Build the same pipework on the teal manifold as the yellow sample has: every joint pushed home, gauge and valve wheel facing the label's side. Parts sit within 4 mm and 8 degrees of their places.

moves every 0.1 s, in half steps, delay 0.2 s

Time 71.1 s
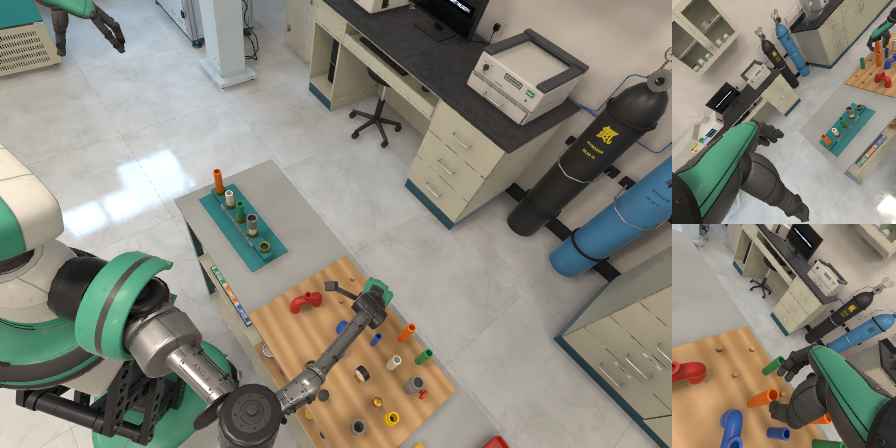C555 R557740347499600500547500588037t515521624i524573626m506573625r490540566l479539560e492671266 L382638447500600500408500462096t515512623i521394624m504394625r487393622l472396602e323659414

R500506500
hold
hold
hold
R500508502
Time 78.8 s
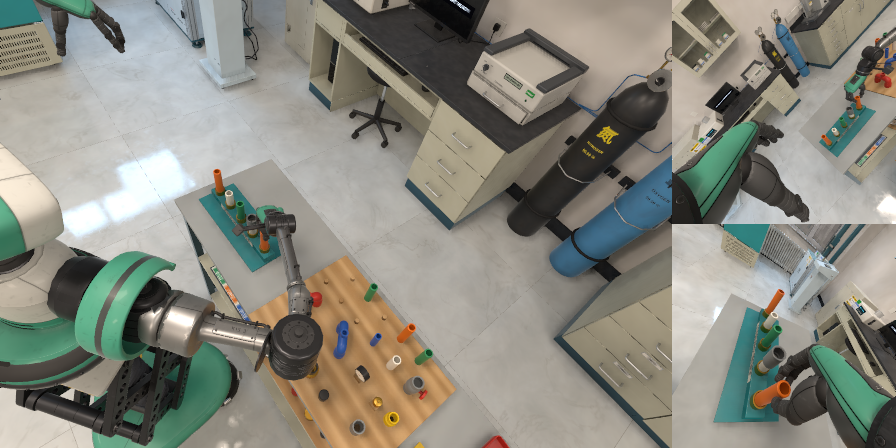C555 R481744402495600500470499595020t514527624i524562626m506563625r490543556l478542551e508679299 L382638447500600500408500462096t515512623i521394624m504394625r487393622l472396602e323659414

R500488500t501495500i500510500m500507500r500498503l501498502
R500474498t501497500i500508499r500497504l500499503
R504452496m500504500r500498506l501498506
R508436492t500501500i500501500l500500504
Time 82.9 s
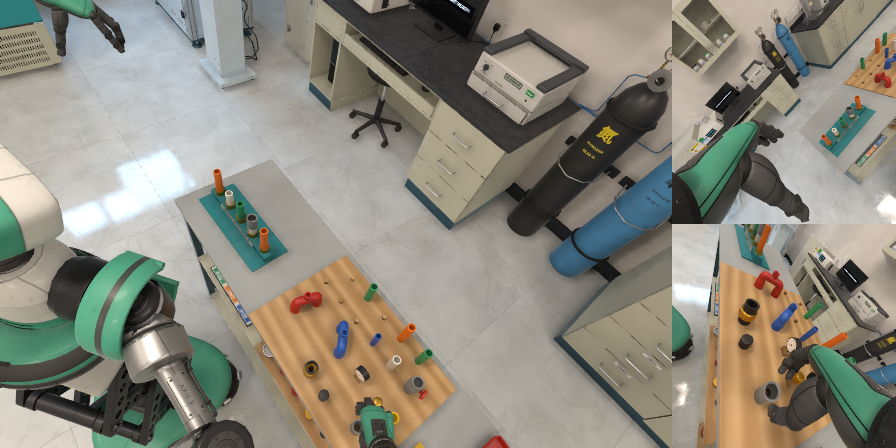C555 R555757275499600500502500600046t515516624i524577625m506577625r490540566l479539560e480685255 L382638447500600500408500462096t515512623i521394624m504394625r487393622l472396602e323659414

R498532502t500505500i500495500m500495500
R500536502500500498500t500505500
R500532502t500504500i500495500m500495500
R500522500t500504500i500496500m500495500
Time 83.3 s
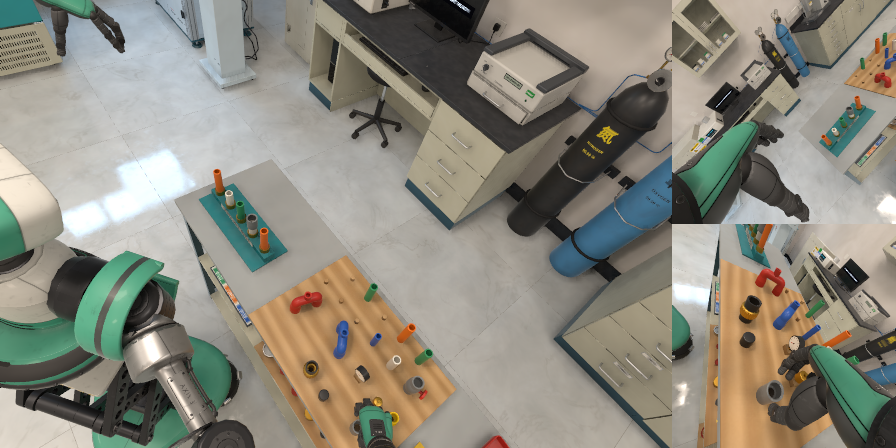C555 R555762275499600500502500600039t515519624i524574625m506574625r490540566l479539560e481688256 L382638447500600500408500462096t515512623i521394624m504394625r487393622l472396602e323659414

R500512500t500504500i500495500m500495500
R500508500t500504500i500495500m500495500
Rt500501500i500495500m500495500
Rt500502500i500499500m500499500
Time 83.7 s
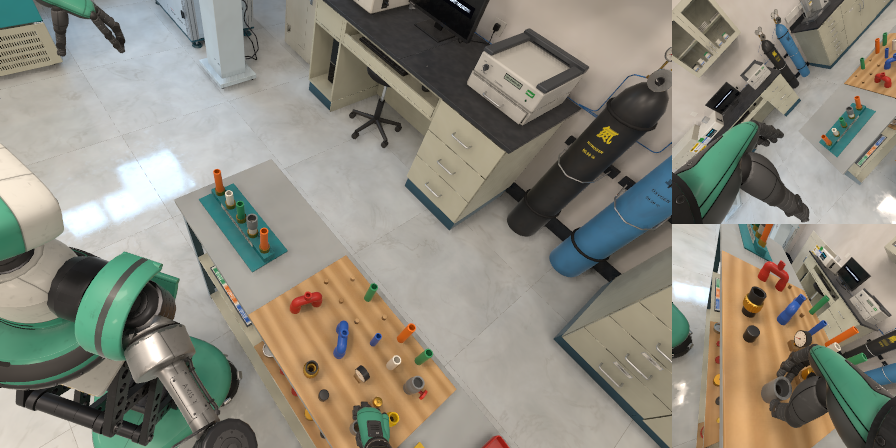C555 R555766275500600500502500600030t515523624i524569625m506568625r490540566l479539560e481690257 L382638447500600500408500462096t515512623i521394624m504394625r487393622l472396602e323659414

Rt500507498i499498499m500499499r500500499l500500499
Rt501513497i499497499m500497498r500500497l500500497
Rt501513497i499495499m500495498l501500497
Ri499493498m500494498r500500497
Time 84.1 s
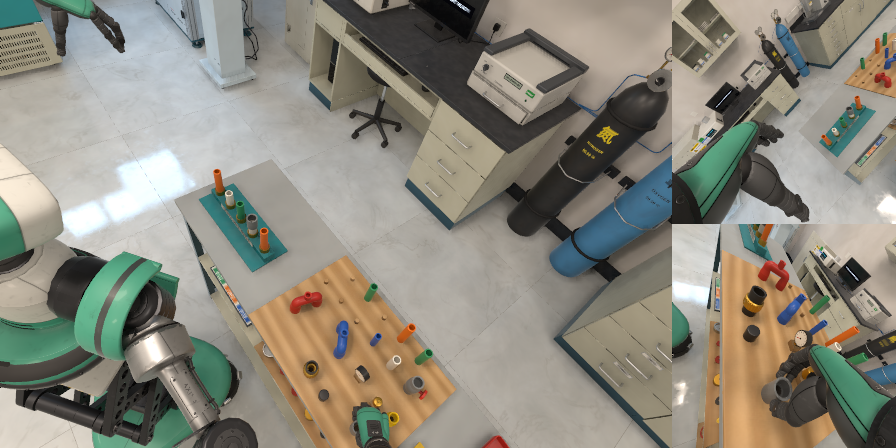C555 R555767275500600500502500600028t515524624i524568625m506567625r490540565l479539559e481690257 L382638447500600500408500462096t515512623i521394624m504394625r487393622l472396602e323659414

R500496500r500500497l501501497
R500484500e498484496
R500466500r500500497l500500498
R498444508r500500497l500500498
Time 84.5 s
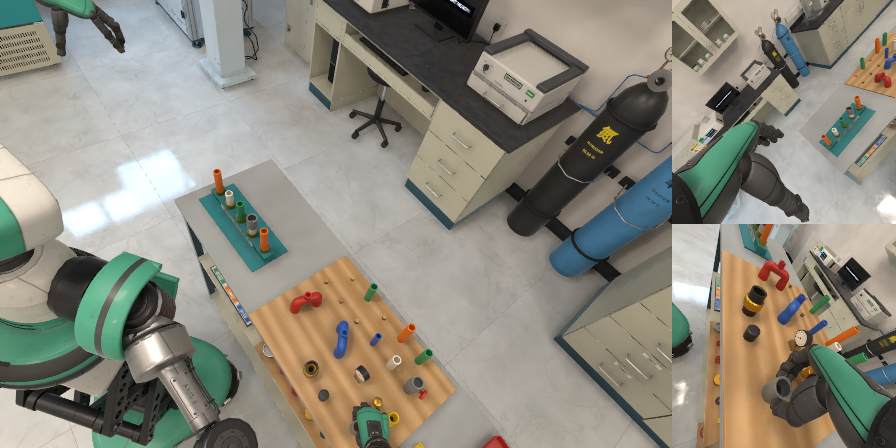C555 R555766275500600500502500600027t515525624i524567625m506567625r490540561l479539555e481689257 L382638447500600500408500462096t515512623i521394624m504394625r487393622l472396602e323659414

R497426518
R491420542500496500500
R486424568500494500500i499494499r499501498l500501499
R481444595500492502500
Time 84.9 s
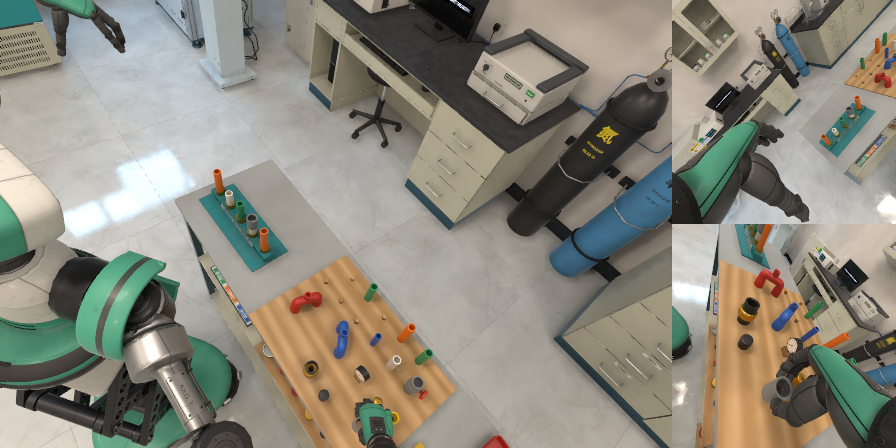C555 R555754277500600499502501600027t515525624i524567625m506566625r491540558l479540553e478682254 L383638447500600500408500462096t515512623i521394624m504394625r487393622l472396602e323659414

R477464609502492502500e500470500
R474476615502490500500r500501499l500501499
R469482613502490500500
R467484613500488500500
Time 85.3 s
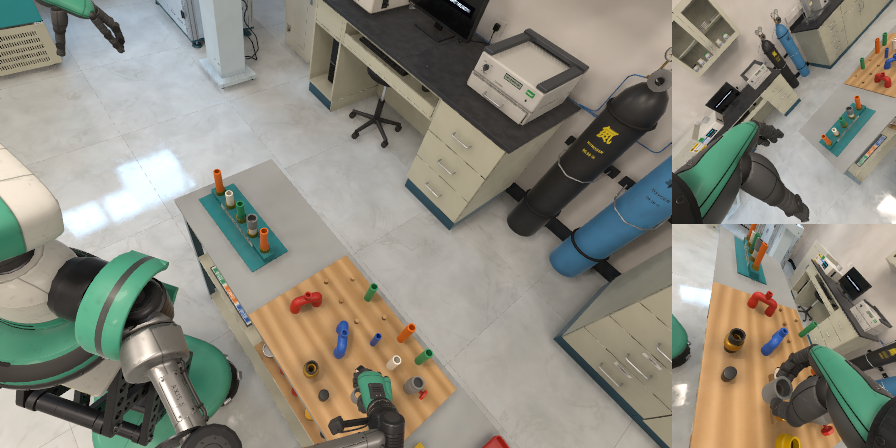C555 R551744297500600499496501600027t515525624i523567625m506567625r490541557l479541552e478675253 L382638447500600500408500462096t515512623i521394624m504394625r487393622l472396602e323659414

R466486615502488500500r500502499
R463486613502488500500
R461486613502488500500
R457486611500488500500
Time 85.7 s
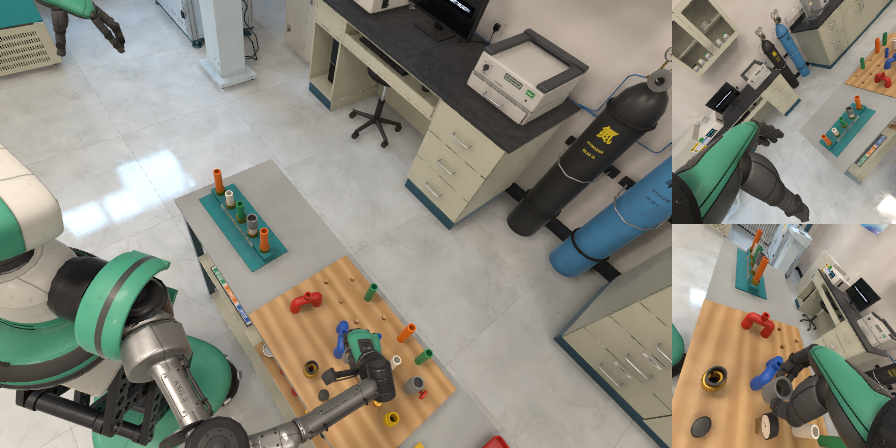C555 R544741320500600499488500599027t515525624i523567625m506566625r490543556l478542551e482673256 L382638447500600500408500462096t515512623i521394624m504394625r487393622l472396602e323659414

R453488610500486500500
R451488608502486500500
R451486608502486500500
R447486608502486500500
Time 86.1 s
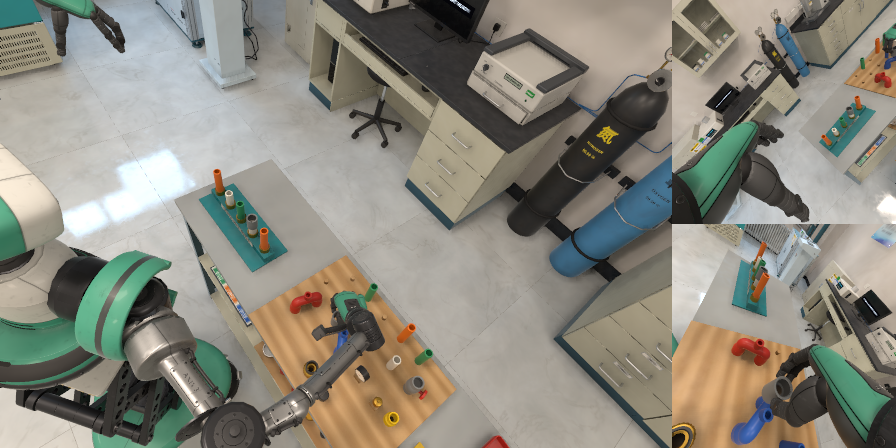C555 R535739342500600499479501598027t515525624i523567625m506566625r490543556l478542551e488672262 L382638447500600500408500462096t515512623i521394624m504394625r487393622l472396602e323659414

R445488606500486500500
R441488604500486500500
R439488604502486500500
R437488602502486500500
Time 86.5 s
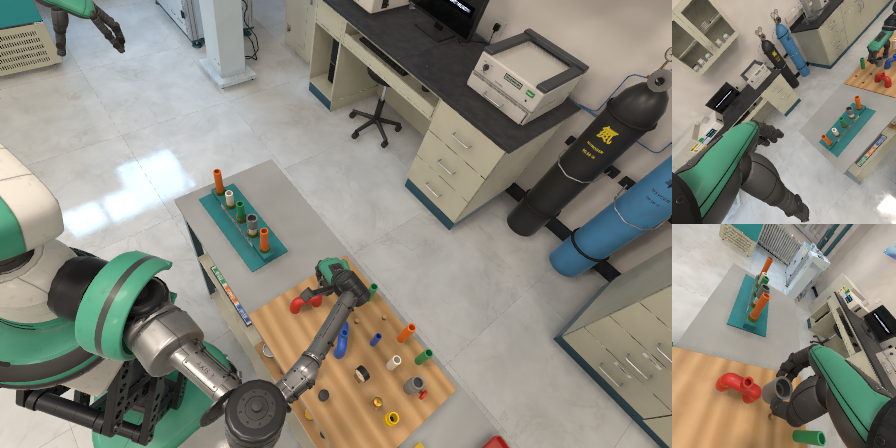C555 R524737364500600499469501595027t515525624i523567625m506566625r490543556l478542551e496672272 L382638447500600500408500462096t515512623i521394624m504394625r487393622l472396602e323659414

R435488598500486500500
R433486598500486500500
R431488596502486500500
R427488594502486500500
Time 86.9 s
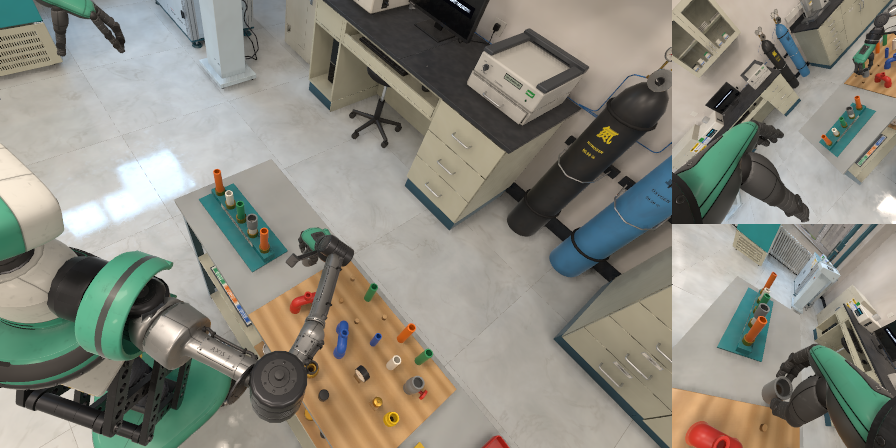C555 R512735385499600499460501592027t515525624i523567625m506566625r490543556l478542551e504675286 L382638447500600500408500462096t515512623i521394624m504394625r487393622l472396602e323659414

R425488592502486500500
R423488590500486500500
R421488589502486500500
R419490587502486500500
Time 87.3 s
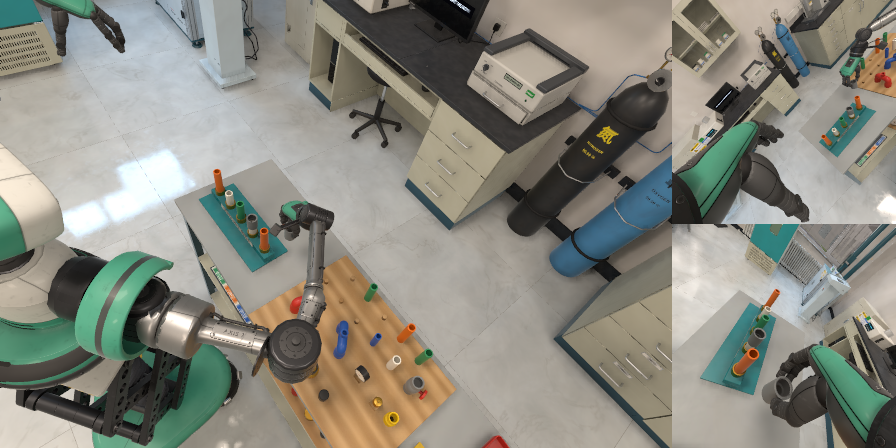C555 R497732404499600499451500587027t515525624i523567625m506566625r490543556l478542551e509679303 L382638447500600500408500462096t515512623i521394624m504394625r487393622l472396602e323659414

R417490587502488500500e497514598
R415490583500488500500e491506600
R412488581500488500500
R412492579502488500500
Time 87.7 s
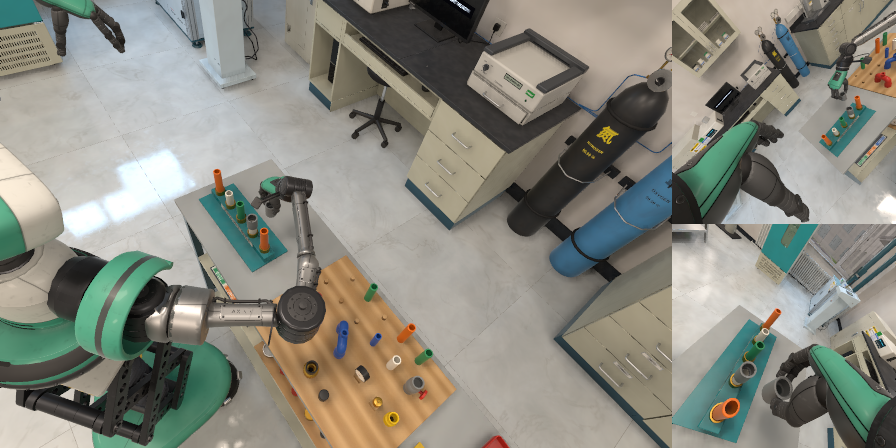C555 R480731422499600499443500582027t515525624i523567625m506566625r490543556l478542551e508682323 L383638447500600500408500462096t515512623i521394624m504394625r487393622l472396602e323659414

R410490579502488500500
R408492575502488500500
R406492571502490500500
R408492567502492500500e453496586
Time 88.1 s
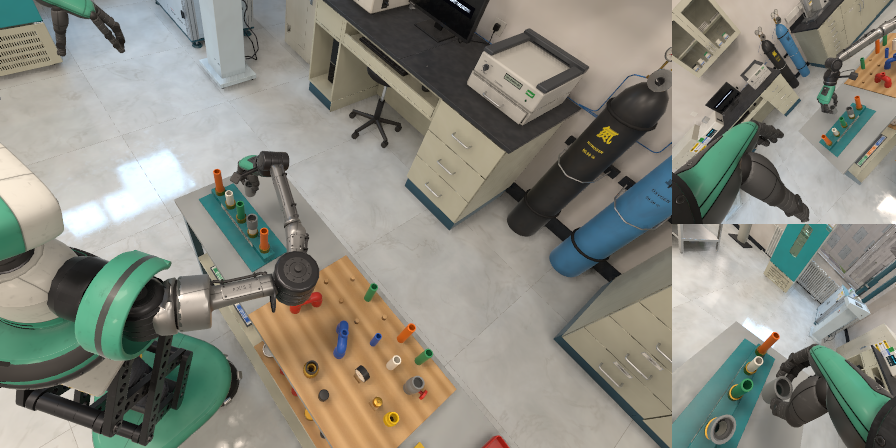C555 R462729438499600499436500577027t515525624i523567625m506566625r490543556l478542551e503684343 L382638447500600500408500462096t515512623i521394624m504394625r487393622l472396602e323659414

R414494563502492498500
R426498552502492498500
R439504540
R463510525502498502500
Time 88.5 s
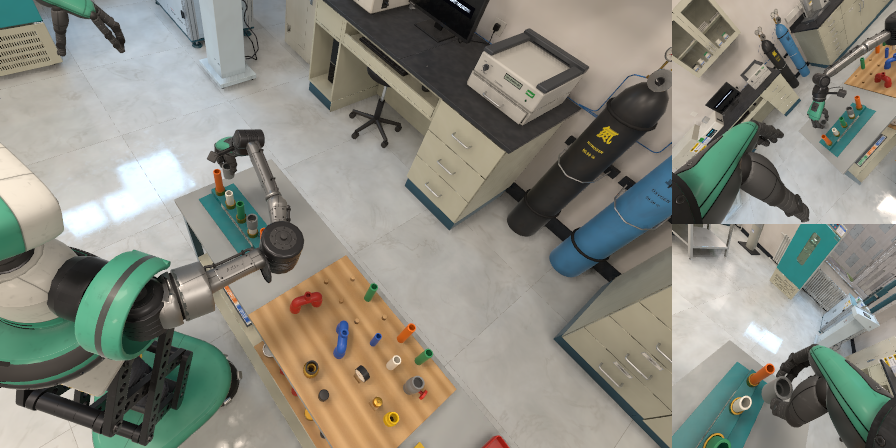C555 R444728451500600499431500573027t515525624i523567625m506566625r490543556l478542551e492683360 L382638447500600500408500462096t515512623i521394624m504394625r487393622l472396602e323659414

R482516513
R496512504
hold
hold
